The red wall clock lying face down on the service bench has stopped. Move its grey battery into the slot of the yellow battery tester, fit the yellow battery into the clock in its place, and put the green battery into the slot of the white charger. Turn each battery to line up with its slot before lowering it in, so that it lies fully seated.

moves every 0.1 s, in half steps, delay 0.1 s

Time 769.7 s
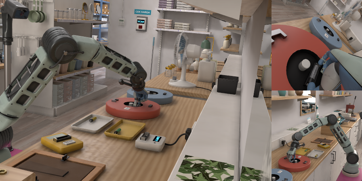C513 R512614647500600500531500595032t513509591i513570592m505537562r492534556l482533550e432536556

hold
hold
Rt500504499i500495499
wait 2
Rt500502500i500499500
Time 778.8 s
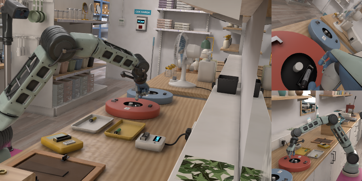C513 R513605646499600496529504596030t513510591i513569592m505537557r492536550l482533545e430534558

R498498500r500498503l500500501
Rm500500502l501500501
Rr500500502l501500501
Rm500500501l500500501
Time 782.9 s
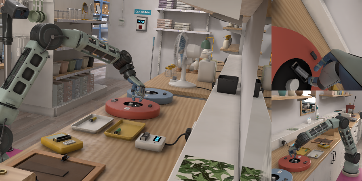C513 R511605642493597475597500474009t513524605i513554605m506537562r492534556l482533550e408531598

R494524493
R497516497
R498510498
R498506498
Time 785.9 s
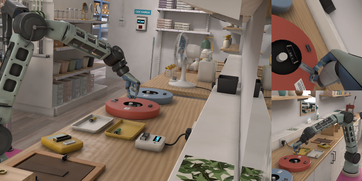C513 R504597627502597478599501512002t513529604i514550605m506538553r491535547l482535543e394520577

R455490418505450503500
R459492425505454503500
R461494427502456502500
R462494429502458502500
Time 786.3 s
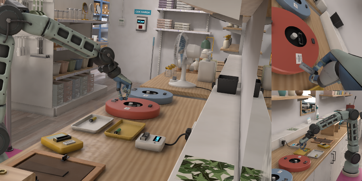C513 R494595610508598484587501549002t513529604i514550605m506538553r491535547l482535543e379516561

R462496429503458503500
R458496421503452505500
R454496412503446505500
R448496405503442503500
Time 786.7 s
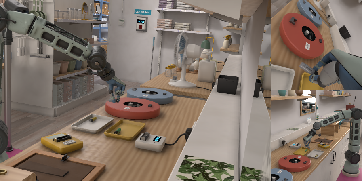C513 R486595593511599489567501574002t513529604i514550605m506538553r491535547l482535543e369515555

R448498403503442503500
R448498403501442506500
R447500399500440508500
R447502399500440508500
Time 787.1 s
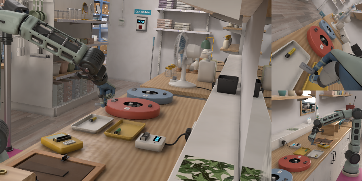C513 R473595570511599498524500597002t513529604i514550605m506538553r491535547l482535543e367515552

R449504401500440508500
R450504403497440507500
R450506405497440507500
R450508405496440509500
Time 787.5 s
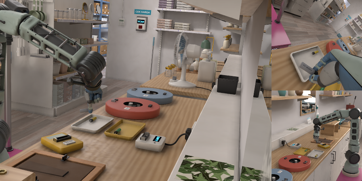C513 R463595551508600502485499599002t513529604i514550605m506538553r491535547l482535543e372515552

R452508406496440509500t503516495i501486495r500501499
R457510415495444507500
R460512423495446505500
R468512439495454505500
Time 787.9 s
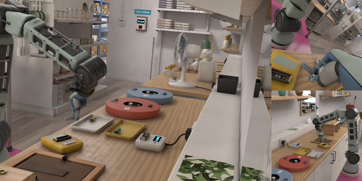C513 R453598532503600503445499584001t514530605i513550605m506538553r491536547l482535542e380516552

R479510460495466505500
R487506478497480503500
hold
R498500500498498500500
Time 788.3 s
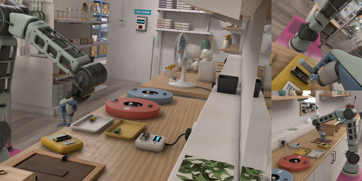C513 R447600522501600502426499567001t515530605i513551606m506538553r491536547l482535542e383516551

hold
hold
R500498500498500500500
R500502502498498500500
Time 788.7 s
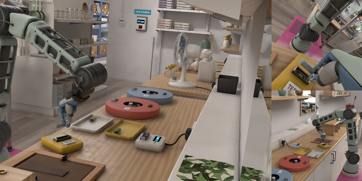C513 R447600522501600501425499567001t515530605i513551606m506538553r491536547l482535542e383516552

R501516506497494503500t500515494
R502530508497492503500
R502534508497492503500e523504511
R501532506
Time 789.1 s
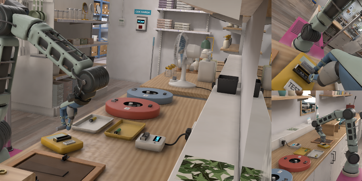C513 R448604523499600499423500564001t514530605i513551606m506538553r491536547l482535542e386517552

R499524504498498500500
R498516500
R498508500
R498504500
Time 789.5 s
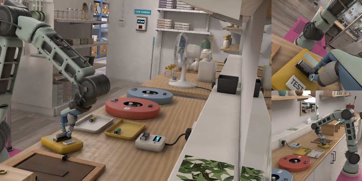C513 R448610523498600498422500562001t514530604i513550606m506538553r491536547l482535542e389517553

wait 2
Rt500510497i502490497
Rt500502499i500498499
Rt500499500i500501500
R498504500t500498500i499503500
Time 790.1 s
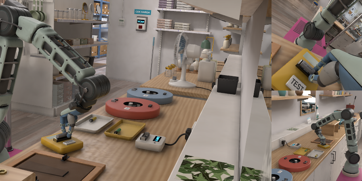C513 R448610523498600498422500562003t514528605i513551605m506538553r491536547l482535542e389517553

Rt500497500i499504500
Ri499505501
hold
Ri499506501
Ri499507501
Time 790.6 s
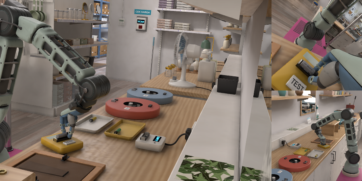C513 R448610523498600498422500562006t514525605i513551605m506538553r491536547l482535542e389517553

R498498500i499507501
R498490502i499508502
R498476502t500499500i500501501m500499502r500499502l500499502
R498468500t499499500i500497500m500499506r500499503l500498504
R498480500m500499506r500498506l500499503
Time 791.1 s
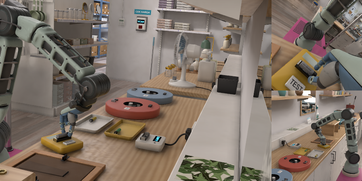C513 R448608523498600498422500562010t514525605i512559606m506537553r491536547l482535543e388517553

Rm500500505r500500504l501499505
Rm499500504r500500502
Rm499500502r500500502
Rm500500502
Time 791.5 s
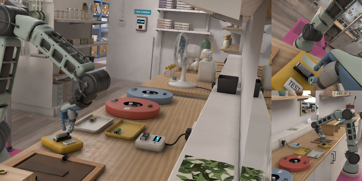C513 R448606523498600498422500562009t513525605i512555606m506536560r491535552l482533548e387517553

Rr500500502l500500501
R500498502
Rr500500501
hold
Rr500499501
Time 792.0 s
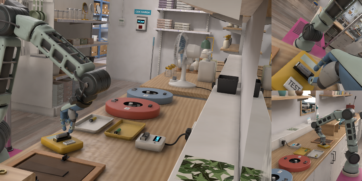C513 R448606523498600498422500562009t513524605i512555606m506536562r492534555l482533550e387517553

hold
Rt500502500i501496500
R493496497t500505500i501493500
R488496492t500505500i501493500
R485498489t500505500i501492500
R483498489t500505500i501493499
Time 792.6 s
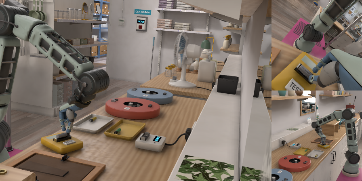C513 R447606522498600498422500562001t513529605i513549606m506536562r492534556l482533550e386517553

R488500492t500505500i501494499
R493504497t499505500i500497499
R498508500t500502499i500498499
R498512502t501511496i502489496m500500499r500500499l500500499
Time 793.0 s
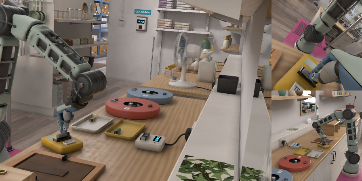C513 R445606521498600498422500562000t513533605i514543605m506536562r492534556l482533550e385517552

R498516502t501509497i501493498m500500497r500500497l501500498
R498520500t500507498i500497499
R498520500t501512497i501491497r500501498l500501499
R500520502t501510497
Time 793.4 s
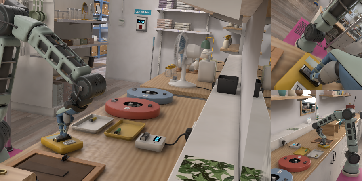C513 R445609521498600498422500562000t512534604i514543605m506536559r492534553l483533548e387517553

R500516500i502490496
R500516502l500500499
Rt501510496i502488495m500500499
Rt501512496i502487495r500500499
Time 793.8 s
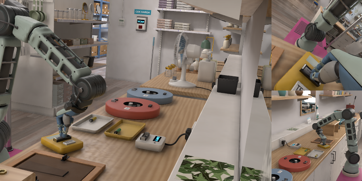C513 R445610521498600498422500562000t513535605i515543606m506536559r492534552l482534547e387517553

Rt501513495i502486494m500500499
R500516500t501514495i502484493m500500499r500500499l501500499
R498516498t501515494m500500499r500500499
R498502500t500511496i500487494
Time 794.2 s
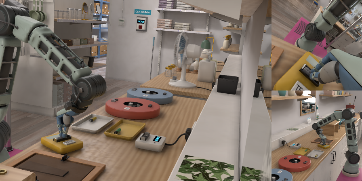C513 R445610521498600498422500562000t513535605i515543606m506536558r492534551l482533546e387517553

R500480502t501499499i500501499m500500502r500500502l500500501
R501464506500510500500t501488500i499513500m500500504r500500502
R501458514500526500500t501486500i498516500m500500504
R504464526500542498500r500500502l500500501
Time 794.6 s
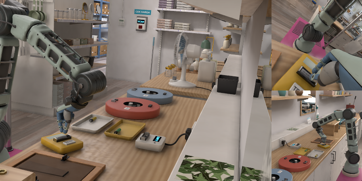C513 R445605521498600498425500567001t513529604i514549605m506536560r492534553l482533547e385517552

R506474538500552498500l500500501
R508482543500556500500r500500502l500500501
R509486549500556500500l500500501
R509488551502556498500l500500501
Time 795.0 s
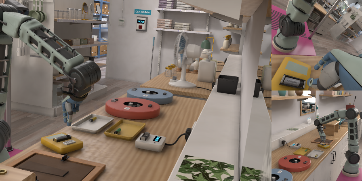C513 R447600530497600498456500590014t513520604i513558605m506536562r492534555l482533548e377516551

R510488553502556498500l500500501
R510490555500556498500
R510492555500558498500
R510494555500556498500
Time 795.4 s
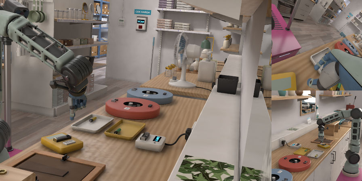C513 R450598541498600499498500600014t513520604i513558605m506536562r492534555l482533549e366515550

R510494555500556498500
R511496557500558498500
R511498557500558498500e439508491
R510498555500556498500
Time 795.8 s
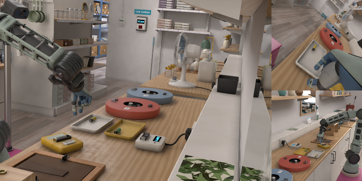C513 R453598553498600500540501592014t513520604i513558605m506536562r492534555l482533549e352516549

R511498557500556498500
R513498557500556498500
R513500557500556498500
R510502555500556498500
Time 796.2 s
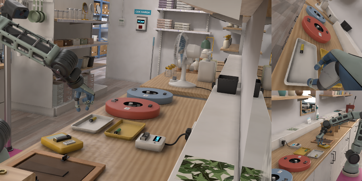C513 R456598565499600500574501567014t513520604i513558605m506536562r492534555l482533549e341518549

R510502555500558498500
R511504557500558498500
R510506555502556498500
R510506553502556498500
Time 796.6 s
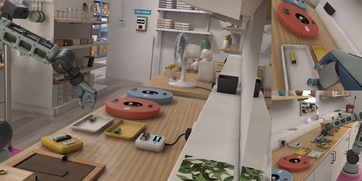C513 R458599577499600500595501530014t513520604i513558605m506536562r492534555l482533549e337519558

R509508551500556500500
R508510547500552500500
R507510541500550500500
R507512533500542500500
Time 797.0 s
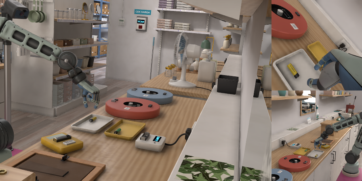C513 R461601587500600500599500489014t513520604i513558605m506536562r492534555l482533549e336521577

R505512523500532500500
R501508512500520500500
hold
hold
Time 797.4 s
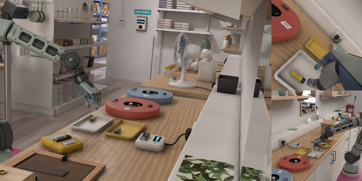C513 R462603591500600499595500469014t513520604i513558605m506536562r492534555l482533549e337525592

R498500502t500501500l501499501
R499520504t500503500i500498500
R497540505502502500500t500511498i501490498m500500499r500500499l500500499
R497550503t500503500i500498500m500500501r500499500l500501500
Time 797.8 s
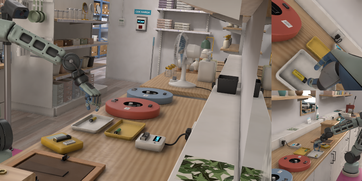C513 R462608592500600500595500469009t513524604i513555605m506536562r492534555l482533550e338525594

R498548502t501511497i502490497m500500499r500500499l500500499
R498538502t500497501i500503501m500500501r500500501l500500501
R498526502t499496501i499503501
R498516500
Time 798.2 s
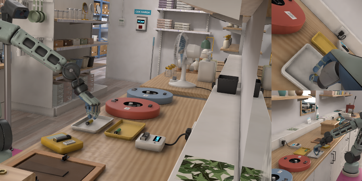C513 R462616593500600500595500468003t513528604i514552604m506536562r492534555l482533550e341525595

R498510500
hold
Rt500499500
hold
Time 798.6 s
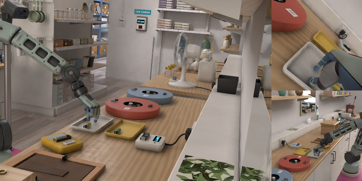C513 R462618593500600500595500468009t512524604i513555605m506536562r492534556l482533550e342525596

hold
R499478496t500496500i500504500
R498454490i500505500
R495438470i500503500
R491436443
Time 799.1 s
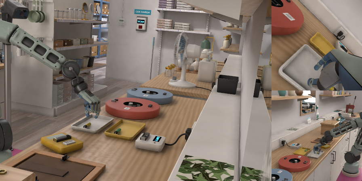C513 R461612591500600500595500468014t512521604i513559605m506536563r492534556l482533550e340525594

R488454419
R486486411498498500500
R490512426
R493524452
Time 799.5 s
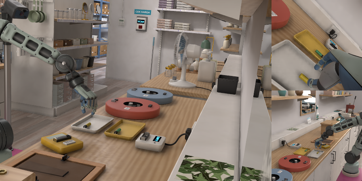C513 R459605574500600500595500469015t512520604i513559605m506536563r492534556l482533550e335524586

R495516479
hold
hold
R500498500
hold
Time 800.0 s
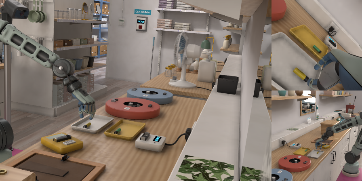C513 R458608569500600500595500469015t512520604i513559605m506536563r492534556l482533550e336523584

hold
R498514502
R497530505
R497534505
R497532505502500500500
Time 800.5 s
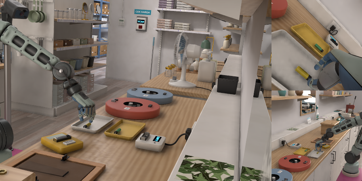C513 R458612570500600500595500469015t512520604i513559605m506536563r492534556l482533550e338522584

R498524502
R498518500
R498512500
R498506502
